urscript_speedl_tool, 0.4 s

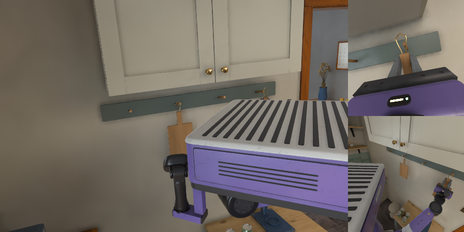R 516 335 1453, -28 -31 91, 95 0 30, 28. Camera 1888, -2 26 97, 100 9 0

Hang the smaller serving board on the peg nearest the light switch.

speedl(in_tool([-0.012, 0.008, 0.020, 0.00, 0.00, 0.00]), a=5)
rq_move(255)
